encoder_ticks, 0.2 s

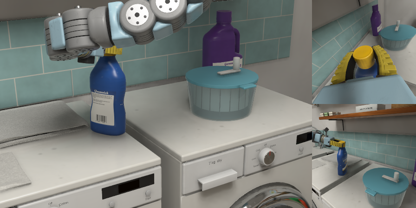R joints -45 5 -15 16 -99 -37 105, 467 181 248, 53 -81 -26, -84 -55 0, 46. Torso joints 576. Base. Camera -711 724 537, 81 -48 -34, -51 -86 -1
1534,2109,1877,2227,921,1624,3240,46,576,0,0,2048

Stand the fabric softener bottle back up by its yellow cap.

1524,2123,1879,2201,924,1606,3296,36,576,0,0,2048
